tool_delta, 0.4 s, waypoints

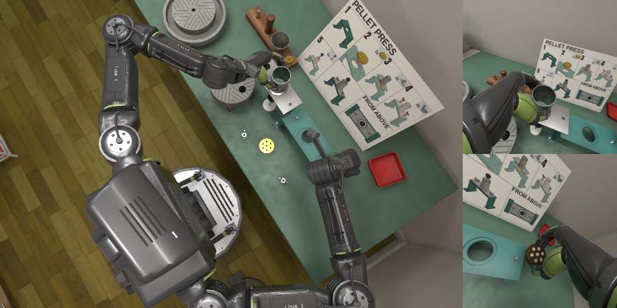R 326 955 117, 2 100 0, 94 -2 34, 48, tips 15 15 124, 24 78 125, 6 78 125, -10 43 56, -22 41 51. L 139 871 357, 65 71 -26, -38 1 -92, 48, tips 15 -17 124, 24 -80 126, 6 -79 126, -11 -43 56, -22 -42 51. Base. Camera 1106, 0 99 14, 100 0 0

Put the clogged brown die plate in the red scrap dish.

R406554519498500459486t501518497i499490498m500491498r500500500l500500500 L501500499500500500485t505467491i498518497m500517496r500500500l501500501 B500500500
